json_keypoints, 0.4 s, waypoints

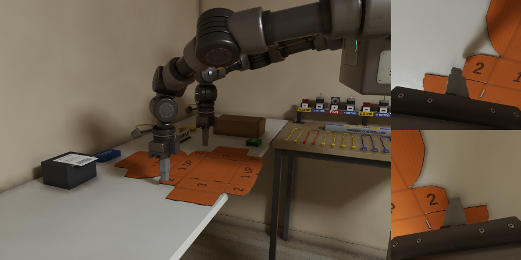R 610 -251 833, 1 0 -100, -5 -100 0, 0. L 629 147 835, 0 0 -100, -6 -100 0, 0. Base. Camera 285 958 1191, 28 -93 -23, -96 -29 0
{"right": {"points": [608.9, -251.2, 953.2, 610.0, -240.7, 833.2, 609.0, -260.7, 833.1]}, "left": {"points": [628.4, 146.4, 955.3, 628.1, 136.7, 835.2, 629.2, 156.6, 835.3]}, "base": [0.0, 0.0, 0.000]}

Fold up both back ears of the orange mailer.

{"right": {"points": [609.7, -249.1, 952.6, 610.8, -238.5, 832.6, 609.9, -258.8, 832.5]}, "left": {"points": [629.3, 147.1, 954.1, 628.9, 137.3, 834.1, 630.1, 157.2, 834.1]}}
